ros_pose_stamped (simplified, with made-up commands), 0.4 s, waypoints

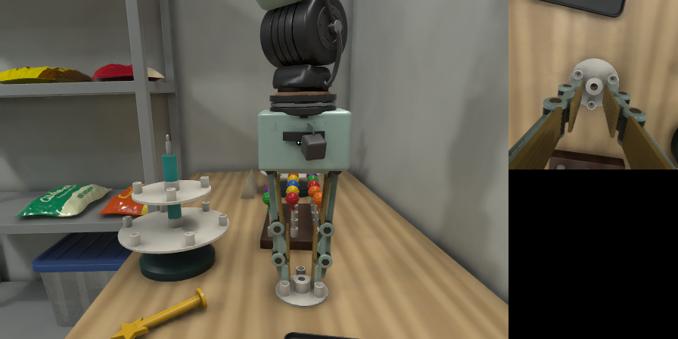R 576 -605 33, 0 0 -100, 10 100 0, 33. Base. Camera 125 -542 296, 97 1 -23, 0 -100 -3
pose: {position: {x: 0.5761, y: -0.6054, z: 0.0329}, orientation: {x: 0.050, y: 0.999, z: 0.001, w: 0.001}}
gripper: {position: 0.0329}
base: {forward: 0.0000, left: 0.0000, turn_left: 0.000}

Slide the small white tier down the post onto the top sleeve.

pose: {position: {x: 0.5759, y: -0.6056, z: 0.0324}, orientation: {x: 0.049, y: 0.999, z: -0.001, w: 0.001}}
gripper: {position: 0.0138}
base: {forward: -0.0001, left: 0.0000, turn_left: 0.000}
